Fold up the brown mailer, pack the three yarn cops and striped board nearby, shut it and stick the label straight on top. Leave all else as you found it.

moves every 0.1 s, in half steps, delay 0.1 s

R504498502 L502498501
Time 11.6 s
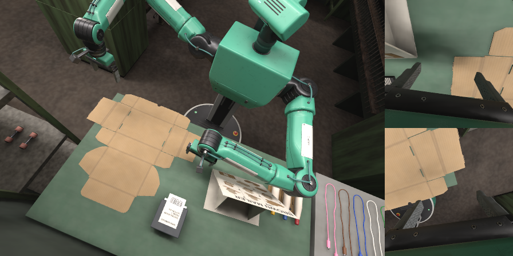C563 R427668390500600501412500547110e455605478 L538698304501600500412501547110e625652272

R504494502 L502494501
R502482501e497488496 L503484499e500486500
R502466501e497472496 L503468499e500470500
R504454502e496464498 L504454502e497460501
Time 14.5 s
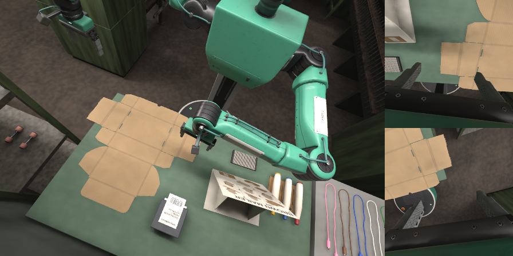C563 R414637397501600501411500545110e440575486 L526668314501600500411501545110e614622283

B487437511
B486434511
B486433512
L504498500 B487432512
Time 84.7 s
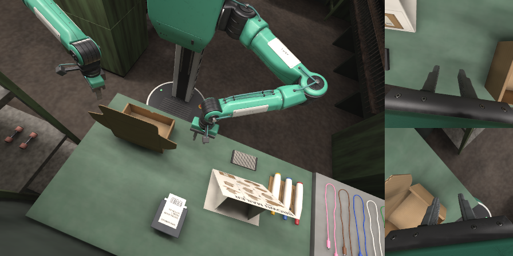C563 R418670365488599492444500583038e364600435 L540689321498599483405503532038e627614352

R433454538505558493500 L626512457508500498500
R433454538502558491500 L626512457506502499500
R433454538502558491500 L626510457506502499500
R435456537500556492500 L624510460508500498500
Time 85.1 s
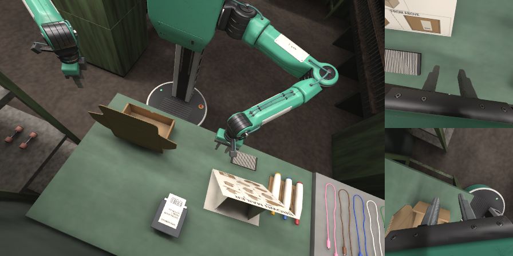C563 R404661372493600498483500599038e359597449 L567692312498599489406502533038e643613366

R435456537500556492500 L626510457508500498500
R436456535498554492500 L626510457506502499500
R452466525499542494500 L626512459505502497500
R473482516499524496500 L624510460505500497500e511498514
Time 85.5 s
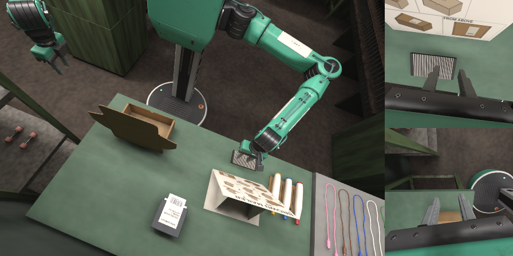C563 R390651379499600500523500597038e355597464 L594695303499600495406500534038e652613375

R489492507500510500500 L624510458508500498500e503498503
R497496503 L616510460506502499500e500498498
R500498502500500500500e502490498 L575506477
Re502492498 L525500494500500498500
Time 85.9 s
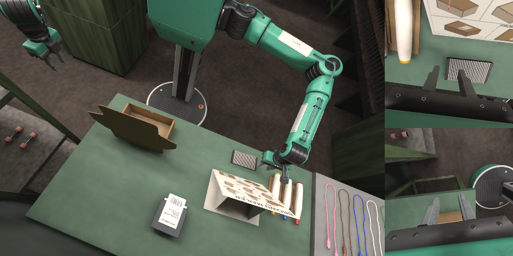C563 R388650380500600500531500595038e355598467 L620697295499600500406499535038e653613378

L500496502
hold
hold
hold
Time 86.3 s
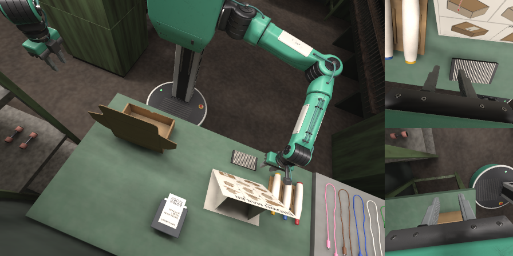C563 R388650380500600500531500595038e355597467 L621697295500600500406500535038e653613378

R499498504
hold
hold
hold
B500501500
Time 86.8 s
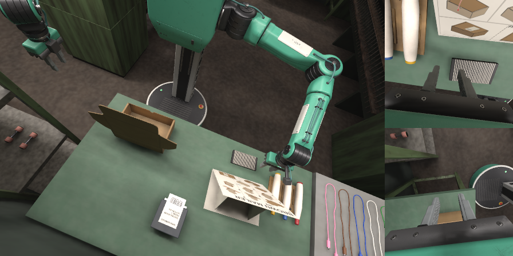C563 R388650381500600500531500595038e355597467 L621697295500600500406500535038e653613378

B504508500
B511521500
B519535499
B523543499
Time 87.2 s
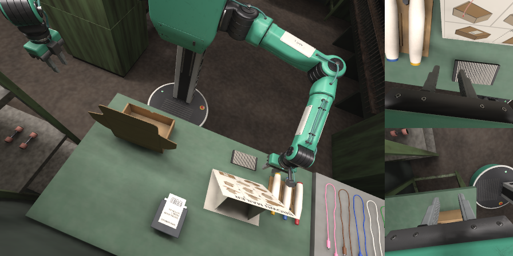C563 R391650377500600499531500595038e358597464 L624696291501600499406501535038e656613375

B524545500
B521540500
B515529500
B507514500
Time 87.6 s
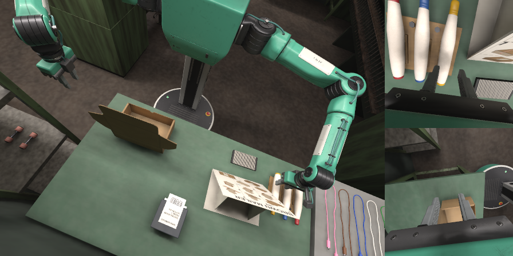C563 R406650360499600500531500595038e371597449 L639698273500600500406500535038e670613359

hold
hold
hold
hold
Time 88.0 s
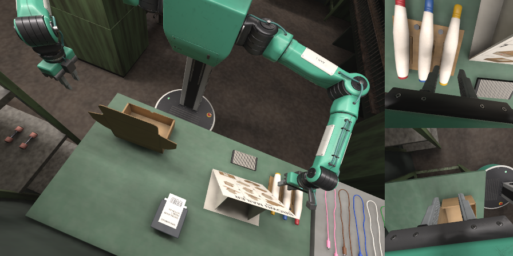C563 R406650360500600500531500595038e374597447 L639696273500600499406500535038e672613356

hold
hold
hold
hold
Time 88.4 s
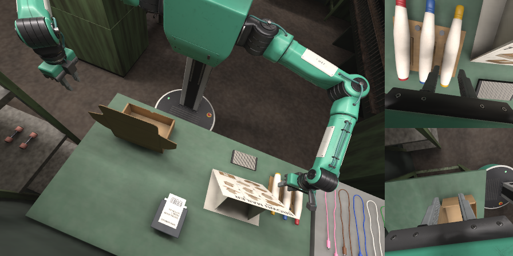C563 R407650359500600500531500595038e374597446 L640697273500600500406500535038e672613356

hold
hold
L500526500500500500514
L500552498
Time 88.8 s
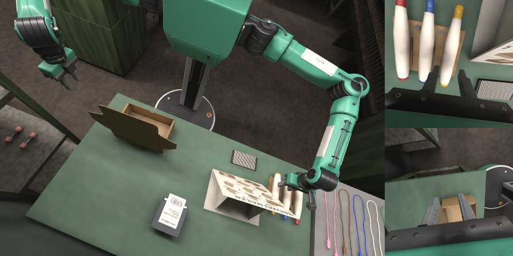C563 R407650359500600500531500595038e374597446 L639698273500600500406500535039e672613356

L500558498500502500500
L500552498
L498544500
L498536502
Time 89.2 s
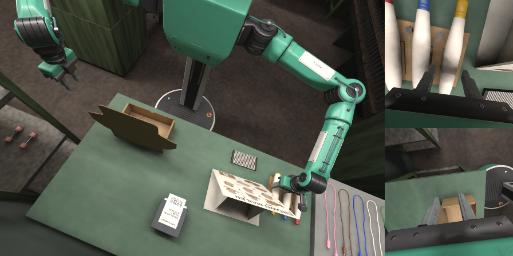C563 R407650359500600500531500595038e374597446 L639710272500600500407500536052e670615353

L500520502
hold
hold
hold
hold
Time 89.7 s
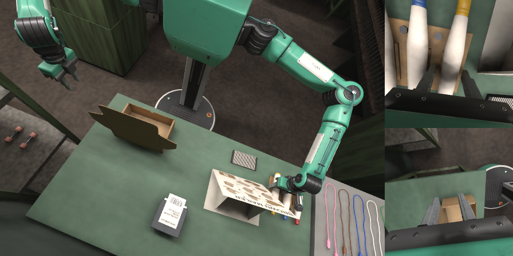C563 R407650359500600500531500595038e374597446 L639714272500600500407500536052e668617351

hold
L500496502
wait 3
L500498502500500500474
hold
hold
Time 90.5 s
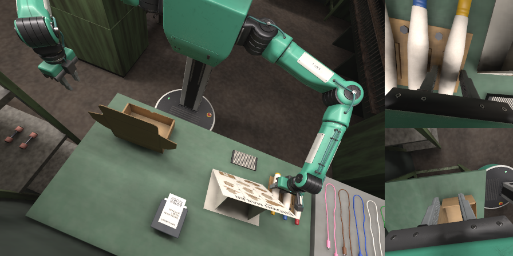C563 R407650359500600500531500595038e374597446 L639714272500600500407500536034e668617351

hold
L498480502
L498450502
L503420512
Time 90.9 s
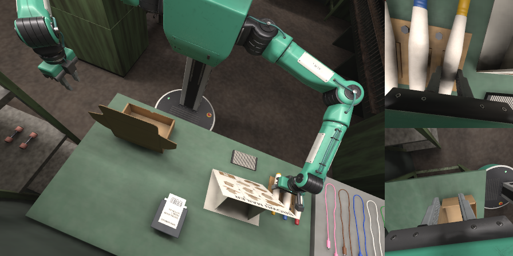C563 R407650359500600500531500595038e374597446 L639711272500600500407500536028e669617352

L508404533500502500500
L508398556500506498500
L503398575499512496500
L487404587499520496500
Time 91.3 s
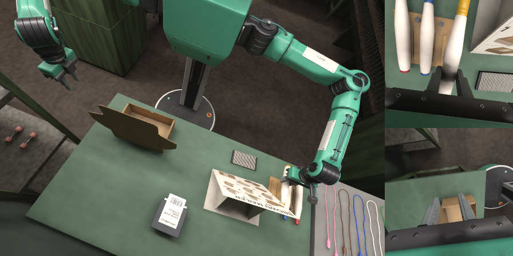C563 R407650359500600500531500595038e374597446 L641692280501600499408501538028e676612361

L465410592497526495500
L442422589496530493500
L421436586496534493500
L405450577496536493500
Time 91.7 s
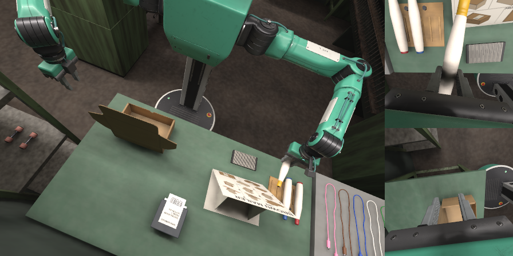C563 R407650359500600500531500595038e374597446 L632674298505600496417507555028e683610376

L395464569496536493500
L383476561497538495500
L379486556495536495500
Re502500498 L374494551495536495500e456494416
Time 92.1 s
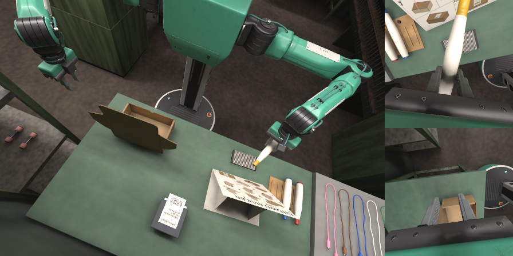C563 R407650359500600500531500595038e374597446 L609667311508599490435513575028e681610373

L373500545493534495500e443490402
L373502539493532497500e427488394
L371508537495532497500e413494386
L371510535493532497500e396494386
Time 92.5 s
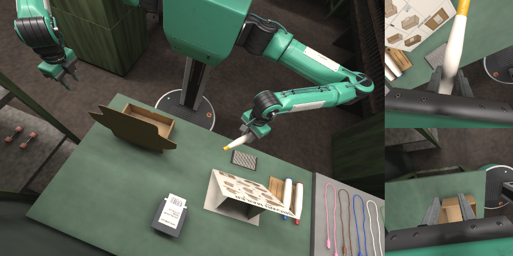C563 R407650359500600500531500595038e374596446 L582667320509598483456519588028e670608353

L372514533493530497500e385500391
L373516529494530499500e377504403
Re501504494 L369520528494530499500e365506410
L372522525494528499500e360508423
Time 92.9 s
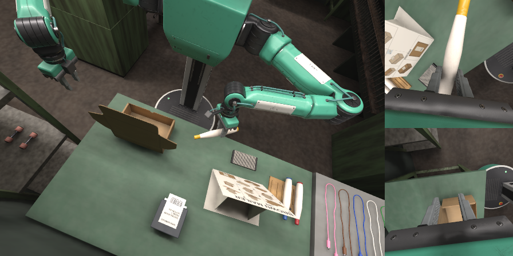C563 R407650359500600500531500595038e374596446 L554671326506597477477524594028e647608330

L372520525494528499500e356512436
L374522522492528502500e360514452
Re501504494 L371524521492528502500e361516466
L373526520494526501500e362520478
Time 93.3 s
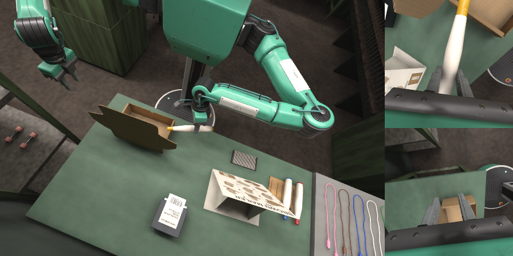C563 R406650359500600500531500595038e374597446 L526676330501596471497529596028e616610316

L375528518494526501500e368520489
L373530517495526503500e374518498
L373530517493526504500
L372528515493526504500
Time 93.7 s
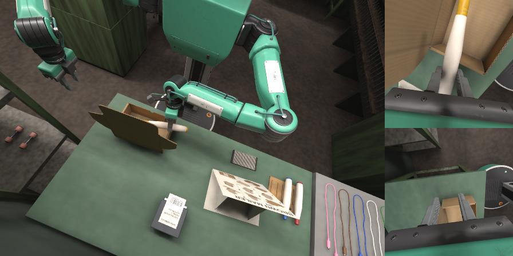C563 R406650359500600500531500595038e374598446 L498682334495594467515533593028e587614312

L372532515495526503500
L404524510495520503500
L454510504
L493500497
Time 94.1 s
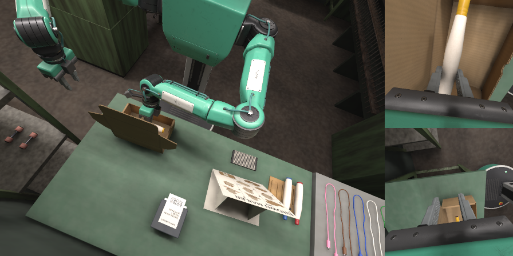C563 R406650359500600500531500595038e374597446 L475688337489593464529537588028e564619315

hold
hold
hold
hold
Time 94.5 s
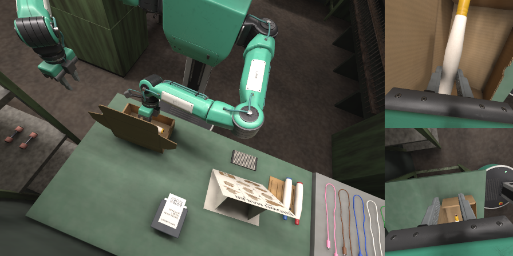C563 R406650359500600500531500595038e374597446 L475688336488593464529538588028e564619316

L504500499
hold
hold
hold
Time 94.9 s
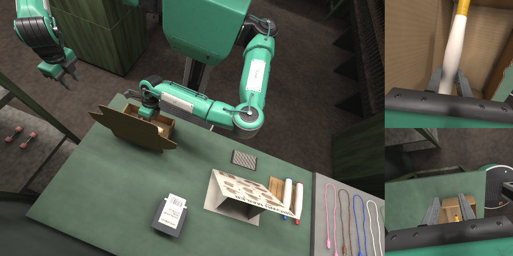C563 R406650359500600500531500595038e374597446 L475689336488593464529538588028e564619316

hold
L501530494
L498562484e495530505
L498574480
L496570482500500500500
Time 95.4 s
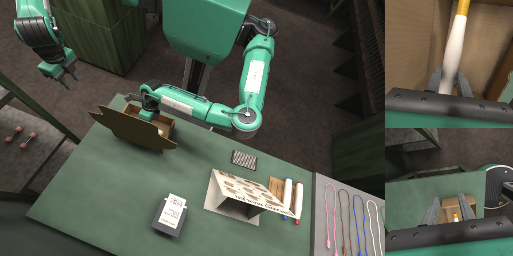C563 R406650359500600500531500595038e374597446 L474695335488593464529538588028e564622316

L497562486
L499552488
L500544490
L501536494
